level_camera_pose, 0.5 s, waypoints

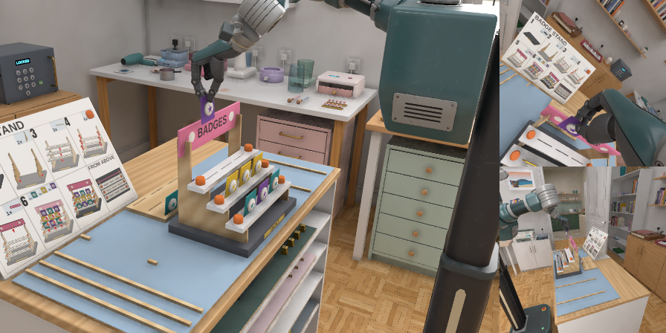R -80 283 1017, -4 100 8, -89 -7 45, 0, tips 15 42 124, 24 54 125, 7 54 126, -10 43 56, -22 42 51. Base. Camera 624, 2 40 92, 100 -4 0
R480571504496600508411493545000t500500500i500500500m500500500r500500500l500500500 B500500500

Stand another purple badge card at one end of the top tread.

R485594502487597519412480543000t501512496i498493497m499491495
